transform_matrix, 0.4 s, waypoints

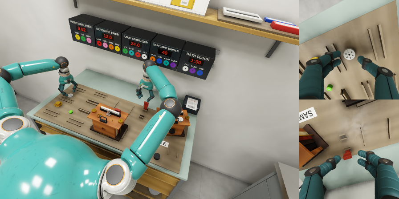R 612 -140 150, -1 1 -100, 26 97 1, 42, tips 0 -30 145, 12 29 146, -12 29 146. L 531 385 48, -2 1 -100, 90 -43 -2, 40, tips 0 30 146, 12 -28 147, -12 -28 147. Base. Camera -101 -327 823, 72 15 -68, 32 -94 13
right matrix: -0.966 0.258 -0.007 0.612 0.258 0.966 0.008 -0.140 0.009 0.006 -1.000 0.150; gripper: 0.042; thumb: 0.000 -0.030 0.145; index: 0.012 0.029 0.146; middle: -0.012 0.029 0.146
left matrix: 0.427 0.904 -0.020 0.531 0.904 -0.427 0.013 0.385 0.003 -0.024 -1.000 0.048; gripper: 0.040; thumb: 0.000 0.030 0.146; index: 0.012 -0.028 0.147; middle: -0.012 -0.028 0.147
base: 0.000 0.000 0.000

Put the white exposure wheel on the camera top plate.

right matrix: -0.968 0.252 -0.001 0.639 0.252 0.968 0.000 -0.154 0.001 0.000 -1.000 0.121; index: 0.012 0.030 0.146
left matrix: -0.044 0.999 -0.024 0.532 0.999 0.044 0.001 0.385 0.002 -0.024 -1.000 0.049; thumb: 0.000 0.029 0.146
